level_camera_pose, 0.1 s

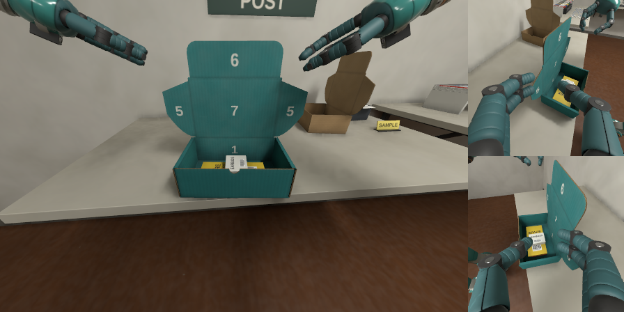R 146 -9 341, -82 54 20, 18 -9 98, 38, tips 0 -30 145, 12 26 146, -12 25 146. L -192 -21 366, 80 46 40, 44 2 -90, 36, tips 0 27 146, 12 -26 147, -12 -25 147. Base. Head 0 30. Camera 1060, 0 50 87, 100 0 0
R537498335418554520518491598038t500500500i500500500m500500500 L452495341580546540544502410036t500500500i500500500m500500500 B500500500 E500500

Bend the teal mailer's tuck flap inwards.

R539492345412540524522491597024t500513497i500491498m500492498 L459490348588538529529507404036
